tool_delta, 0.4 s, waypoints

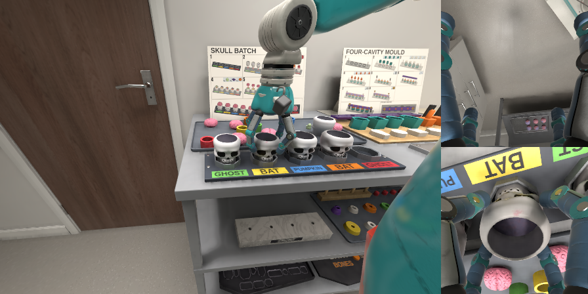R 106 157 310, 0 100 0, -58 0 82, 64, tips 0 -39 123, 39 0 123, 0 39 123, -39 0 123. L -489 -52 -96, 0 100 0, 75 0 66, 126, tips 0 73 123, 73 0 123, 0 -73 123, -73 0 123. Base. Head -41 29. Camera 214, 0 48 88, 100 0 0

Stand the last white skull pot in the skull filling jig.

R500500490500500500509t500495500i504500500m500504500r495500500 L500500500 B500500500
